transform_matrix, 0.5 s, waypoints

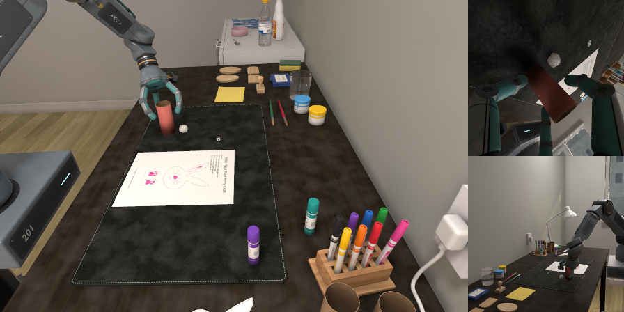R 398 366 62, 27 -57 -78, 34 -70 63, 69, tips 0 -42 147, 37 21 146, -37 21 147. Camera 616 -456 480, -1 81 -58, 100 -2 -5
matrix: 0.902 0.337 0.269 0.398 0.431 -0.698 -0.571 0.366 -0.005 0.632 -0.775 0.062; gripper: 0.069; thumb: 0.000 -0.042 0.147; index: 0.037 0.021 0.146; middle: -0.037 0.021 0.147

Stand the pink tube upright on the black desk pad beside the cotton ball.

matrix: 0.902 0.332 0.277 0.388 0.433 -0.693 -0.576 0.388 0.001 0.640 -0.769 0.111; gripper: 0.068; index: 0.037 0.022 0.146
